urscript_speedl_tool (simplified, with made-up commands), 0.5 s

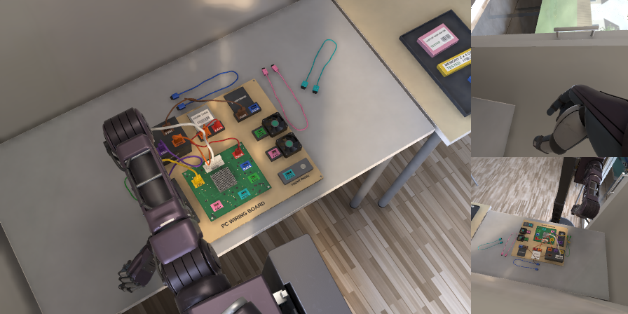R -218 1396 290, -74 67 0, -14 -15 -98, 23, tips 12 15 105, 13 64 105, 5 36 62, -8 33 55, -18 33 50. Base. Camera 1583, 3 92 40, 100 -3 0

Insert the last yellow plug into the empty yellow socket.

speedl(in_tool([0.060, -0.012, 0.054, 0.00, 0.00, 0.00]), a=5)
rq_move(182)
set_thumb([0.000, 0.000, 0.000])
set_index([0.000, 0.000, 0.000])
set_middle([0.000, 0.000, 0.000])
set_ring([0.000, 0.000, 0.000])
set_little([0.000, 0.000, 0.000])
set_base([0.000, 0.000, 0.000])
